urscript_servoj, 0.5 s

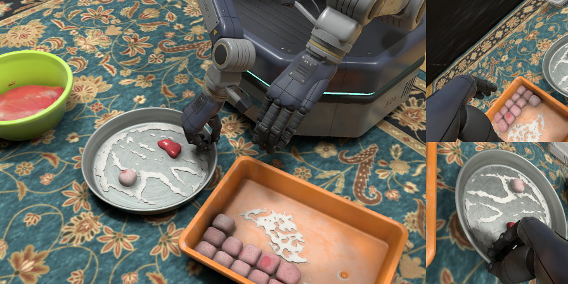R joints 0 26 -80 59 3 -68 98, 377 26 39, -22 9 -97, 91 -35 -24, 2, tips 16 35 124, 22 52 126, 4 52 125, -13 54 120, -28 50 109. L joints -1 -8 12 122 8 -78 -10, 393 239 281, 0 0 -100, -100 0 0, 96, tips 15 12 123, 21 -106 124, 4 -106 125, -13 -107 122, -28 -104 102. Torso joints 14. Camera 885 601 897, -45 -50 -74, -74 67 0
servoj([0.0016, 0.4604, -1.3960, 1.0294, 0.0534, -1.1824, 1.7094]) # right
rq_move(250) # right
set_thumb([0.016, 0.035, 0.124]) # right
set_index([0.022, 0.052, 0.126]) # right
set_middle([0.004, 0.052, 0.125]) # right
set_ring([-0.013, 0.054, 0.120]) # right
set_little([-0.028, 0.050, 0.109]) # right
servoj([-0.0158, -0.1375, 0.2151, 2.1351, 0.1452, -1.3646, -0.1708]) # left
rq_move(0) # left
set_thumb([0.015, 0.012, 0.123]) # left
set_index([0.021, -0.106, 0.124]) # left
set_middle([0.004, -0.106, 0.125]) # left
set_ring([-0.013, -0.107, 0.122]) # left
set_little([-0.028, -0.104, 0.102]) # left
set_torso([0.014])

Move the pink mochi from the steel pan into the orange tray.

servoj([0.0037, 0.4561, -1.3940, 1.0337, 0.0698, -1.1815, 1.6912]) # right
rq_move(255) # right
set_thumb([0.017, 0.057, 0.116]) # right
set_index([0.020, 0.039, 0.121]) # right
set_middle([0.005, 0.046, 0.123]) # right
set_little([-0.028, 0.049, 0.109]) # right
